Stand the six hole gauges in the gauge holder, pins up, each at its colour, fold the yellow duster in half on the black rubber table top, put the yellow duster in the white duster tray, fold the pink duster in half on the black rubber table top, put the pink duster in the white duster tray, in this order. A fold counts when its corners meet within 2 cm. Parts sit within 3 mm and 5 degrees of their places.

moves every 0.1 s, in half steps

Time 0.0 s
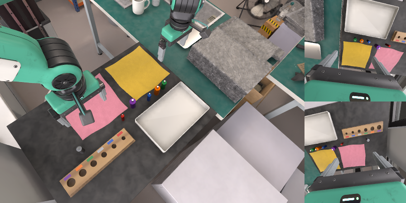C565 R462625300500600500427500432110e403502272 L529634368500600501427500431110e531588460

R497498500 L497498500
B499504500
B497515500
B494528500
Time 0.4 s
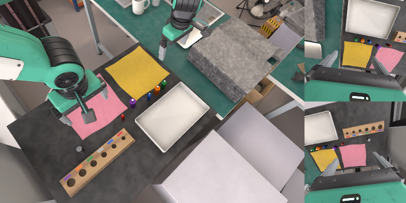C565 R463625301500600500427500432110e405502274 L530634369500600501427501431110e532588463

B492540499
B490549499
B489554500
B489555500
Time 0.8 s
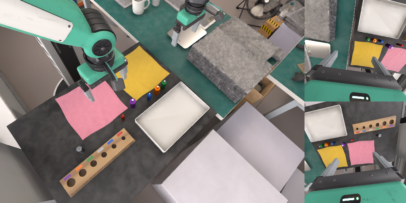C565 R477624322500600500427500432110e417502291 L545634390500600501427500431110e544588479

B491550499
B492541499
B494530500
B497516500
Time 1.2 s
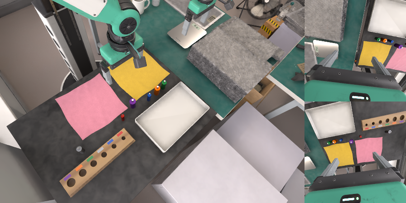C565 R487625335499600499427499432110e427502306 L554635403499600500427500432110e556589493

hold
hold
hold
hold
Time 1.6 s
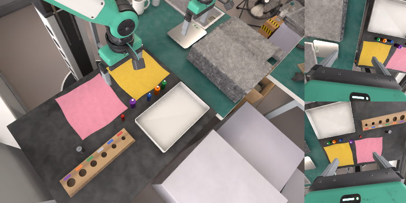C565 R486625334500600500427500432110e428502306 L554634402500600501427500432110e556589494

hold
hold
hold
hold
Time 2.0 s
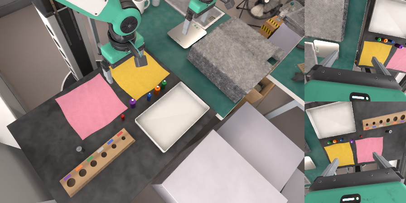C565 R487624335500600500427499432110e428502307 L555635403500600500427500431110e556588495

hold
hold
R516506494503504494460e494530479
R538514482506508489460e485560457
